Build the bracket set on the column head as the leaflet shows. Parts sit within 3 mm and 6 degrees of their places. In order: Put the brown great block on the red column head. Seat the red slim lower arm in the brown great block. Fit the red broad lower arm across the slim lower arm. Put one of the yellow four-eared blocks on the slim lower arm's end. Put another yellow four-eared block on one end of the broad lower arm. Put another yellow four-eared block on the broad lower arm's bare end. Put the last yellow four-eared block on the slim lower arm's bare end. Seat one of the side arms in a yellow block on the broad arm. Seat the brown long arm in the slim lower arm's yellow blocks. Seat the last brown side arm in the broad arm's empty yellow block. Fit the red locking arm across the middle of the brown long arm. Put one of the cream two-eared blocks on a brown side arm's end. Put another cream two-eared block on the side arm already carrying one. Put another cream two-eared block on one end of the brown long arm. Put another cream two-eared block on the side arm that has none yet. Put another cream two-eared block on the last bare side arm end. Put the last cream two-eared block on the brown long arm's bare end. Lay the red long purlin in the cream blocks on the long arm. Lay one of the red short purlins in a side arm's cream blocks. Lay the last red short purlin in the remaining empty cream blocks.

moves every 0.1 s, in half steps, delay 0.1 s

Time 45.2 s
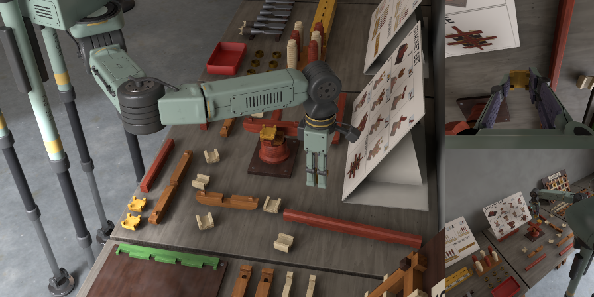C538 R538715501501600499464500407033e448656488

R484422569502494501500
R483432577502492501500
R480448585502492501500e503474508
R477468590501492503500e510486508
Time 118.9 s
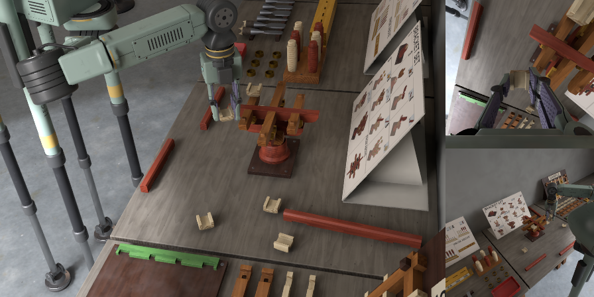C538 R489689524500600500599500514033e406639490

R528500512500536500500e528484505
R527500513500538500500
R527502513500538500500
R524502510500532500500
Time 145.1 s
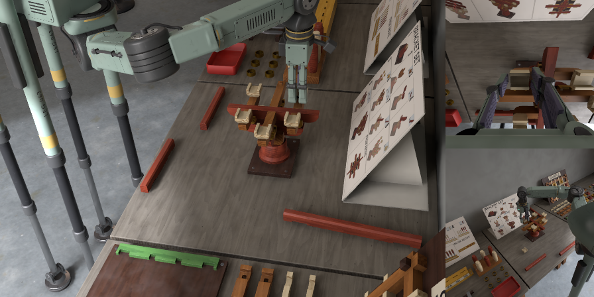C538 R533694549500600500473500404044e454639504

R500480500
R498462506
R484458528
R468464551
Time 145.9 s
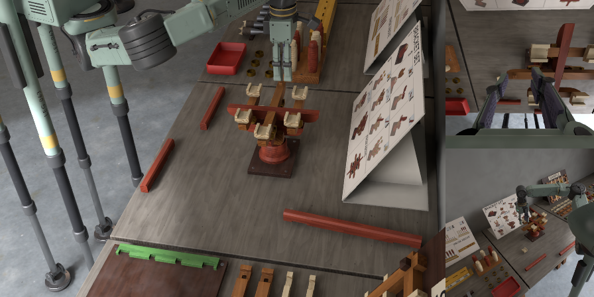C538 R524686563501600500475500403044e453633507

R446548586e532532507
R449562580501498503500
R460578564
R471596544502498501500
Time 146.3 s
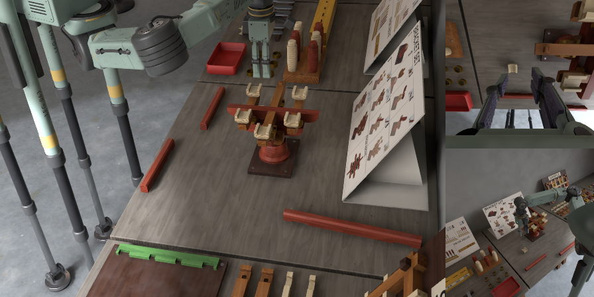C538 R512695582500600499476499403044e460638509

R484604523
R494598508
R499576502
R500552500
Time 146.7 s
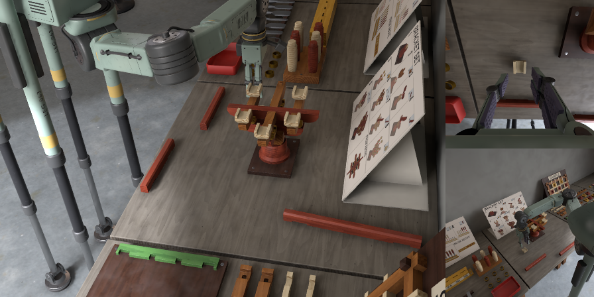C538 R508716588500600500477499403044e464646510

R501524498
R500508500
R500500500
hold
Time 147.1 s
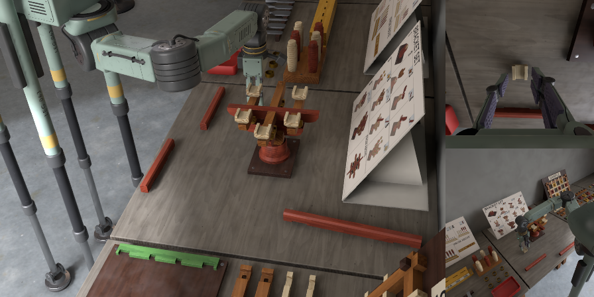C538 R508723588500600500477500403044e465649509

R501502498
R501512498
R501524498
R500534500
R500538500
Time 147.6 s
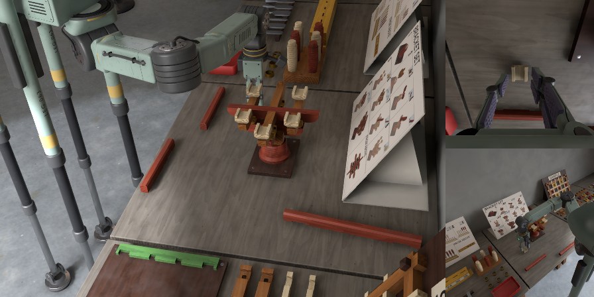C538 R508727588500600500477500403044e466651509

R499532502
R500522500
R500510500
hold
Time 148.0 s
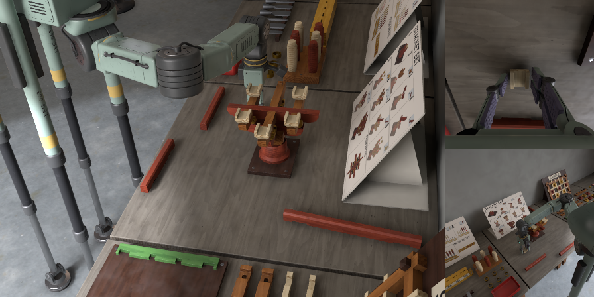C538 R508733588500600500477500403044e467654509

hold
R500500500500500500460
R500500500500500500460
R500500500500500500460
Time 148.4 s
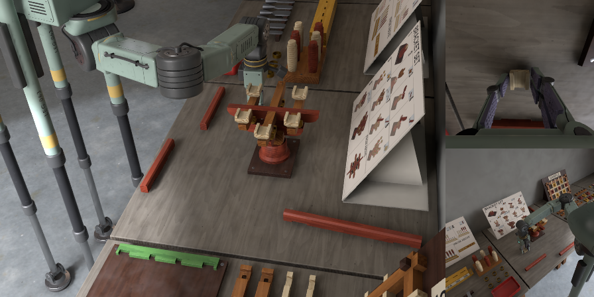C538 R508733588500600500477500403036e467654509

R500500500500500500464
hold
hold
hold
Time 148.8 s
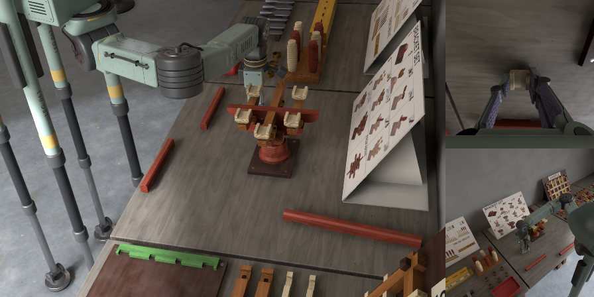C538 R508733588500600500477500403033e467654509

hold
R501482498500498500500
R502464496500492500500
R506444490500480500500
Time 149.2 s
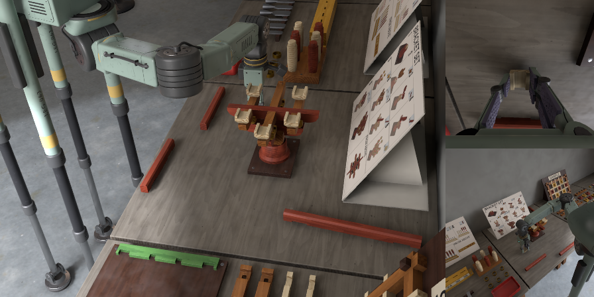C538 R508730587500600500478500402033e466653509

R511434485500470500500
R514426482500466500500e483478493
R512424481500462500500
R513424479499462502500
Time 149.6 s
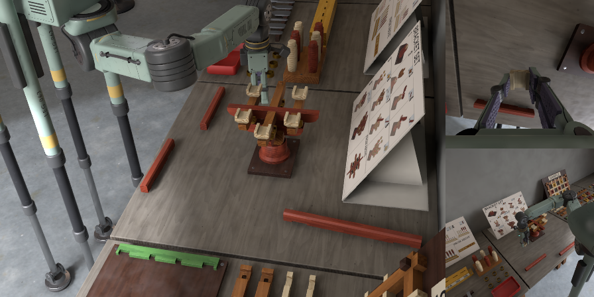C538 R510714584501600500503500400033e462647507

R513424479499462502500
R512426481500462500500
R513426479500460500500
R515432480500462500500
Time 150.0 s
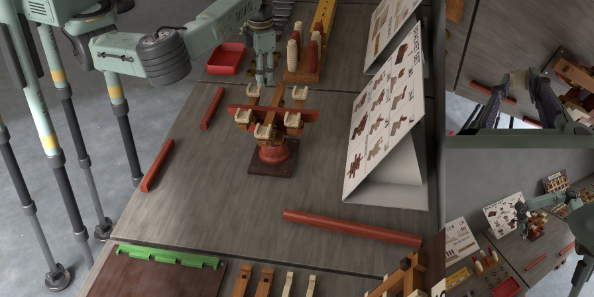C538 R513698580500600500531500405033e459642507

R515442480500462500500
R513452479498460499500
R512464481498460499500
R514478482500462500500
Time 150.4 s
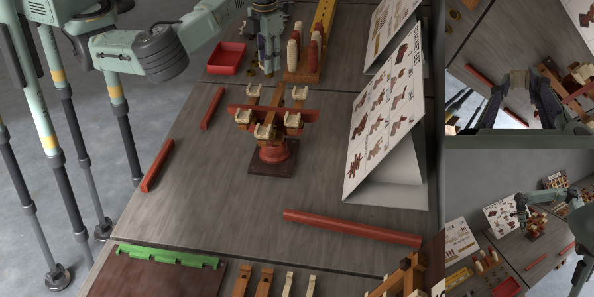C538 R516688576501600500554500416033e459640507

R515488480499462502500
R513496479500462500500
R512500481500462500500
R512500481500462500500
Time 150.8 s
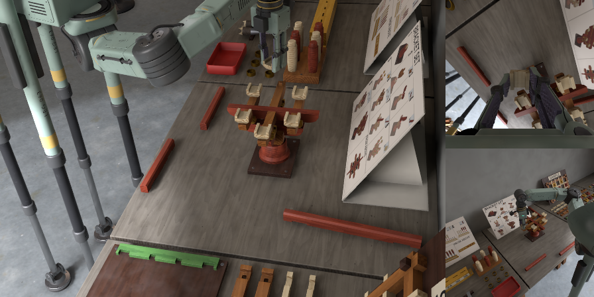C538 R519686571500600500578500437033e459643506

R512500481498462499500e492486499
R513502479498462499500e490484498
R513502479500462500500
R511508483500468500500
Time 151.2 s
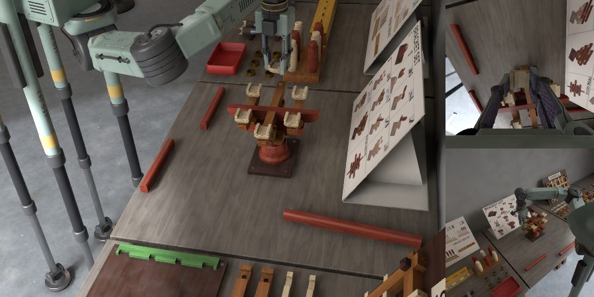C538 R521686568500600500591500458033e458641506

R510516487500474500500
R506524492500484500500
R502526496500494500500
R501518498
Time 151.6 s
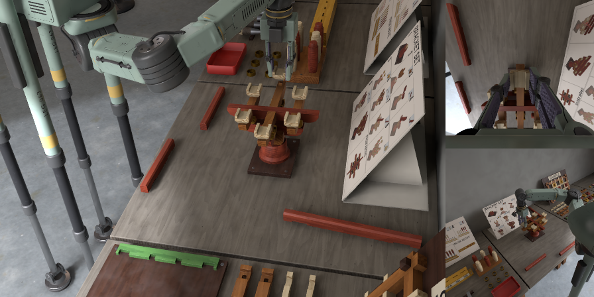C538 R523690565500600500596500473033e458646505

hold
hold
R499500502500498500500
hold
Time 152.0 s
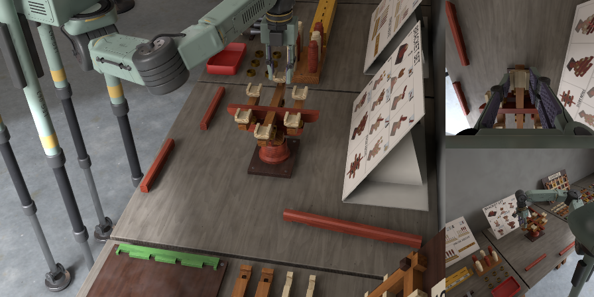C538 R523691565500600500596500473033e458646505

hold
R501504498
R503506499
R503508499
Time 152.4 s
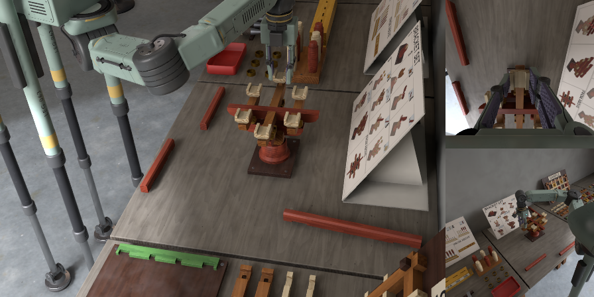C538 R523692565500600500597500474033e458646505

R500510500
R500512500
R500512500
R500508500
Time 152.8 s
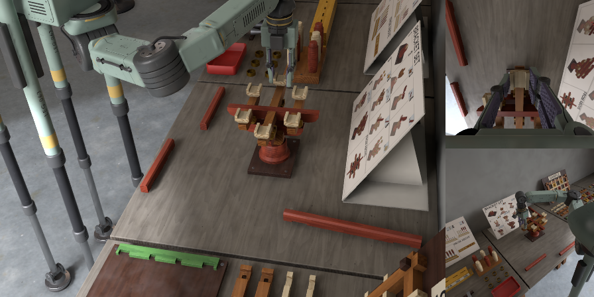C538 R523694565500600500597500474033e458648504

hold
hold
R500502500500500500511
hold
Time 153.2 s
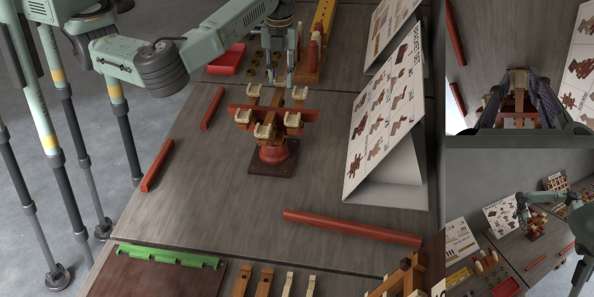C538 R523694565500600500597500474035e458648504

R500500500
hold
R500488500
R500468500
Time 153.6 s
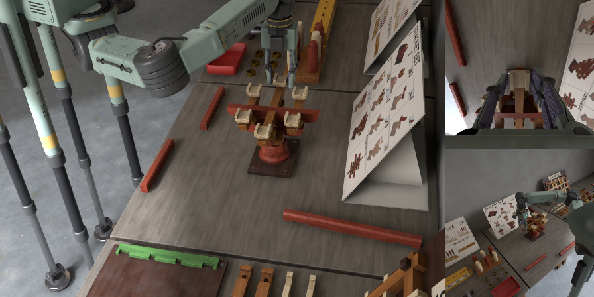C538 R523694565500600500597500474044e458648504

R503444493500504500500
R506426481500510500500
R509434463500520500488
R513460443500530500500
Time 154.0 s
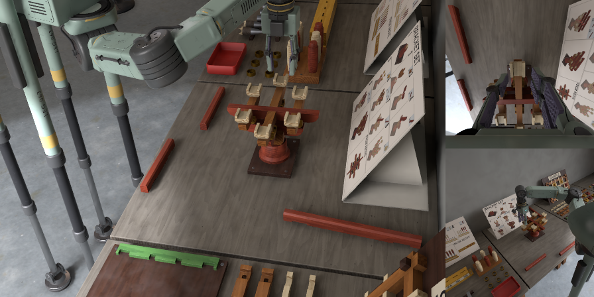C538 R524680561500600500594500467044e457641505

R519484430500536500500
R519494423500538500500
R519498423500540500500
R519500423500540500500
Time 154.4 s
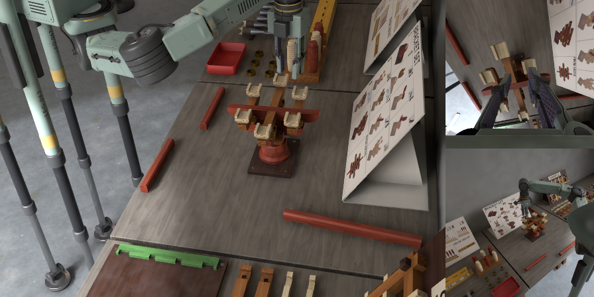C538 R528678546500600500582500443032e452639503

R520502422498540499500
R519502423498540499500
R518502425498538499500
R518506425498538499500
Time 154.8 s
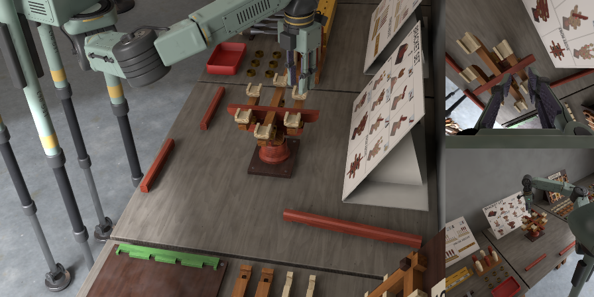C538 R532678532500600500565500424032e450639502

R519518423500540500500
R521530424500540500500
R521542424498538499500
R520552426498538499500
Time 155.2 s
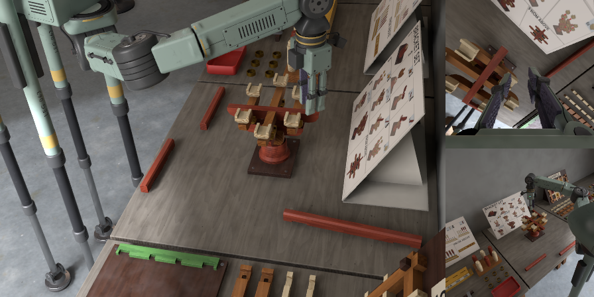C538 R536683515500600500540501408032e449641501

R519564423498540499500
R519572423498538499500
R520574426498538499500
R521574424499540497500
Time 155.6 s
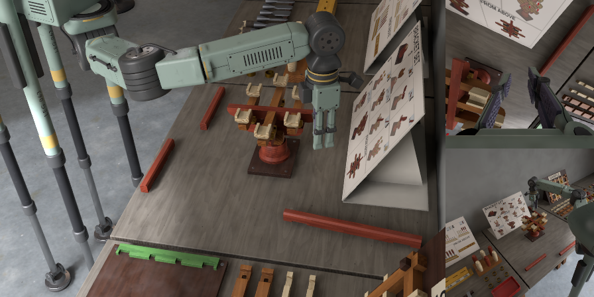C538 R540696499499600500513500401032e451647500

R519574423499540497500
R519572423498538499500
R519570428498538499500
R519570430498536499500
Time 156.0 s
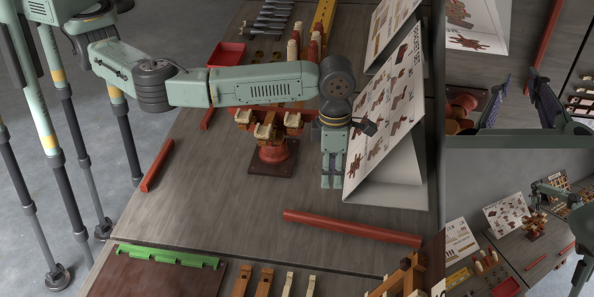C538 R545714481499600500480500402032e457657502

R516558442498530499500
R513542458498522499500
R509522478498512499500
R504508491
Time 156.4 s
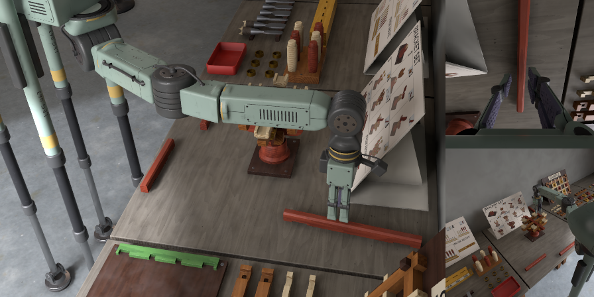C538 R547723472499600500464500407032e464663506

hold
hold
R502500501
hold
hold
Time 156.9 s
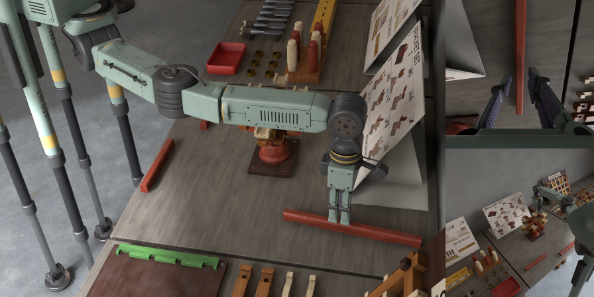C538 R548723471500600500464500407032e464663506

hold
R500512500
R500524500501500498500
R500534500
R499534497
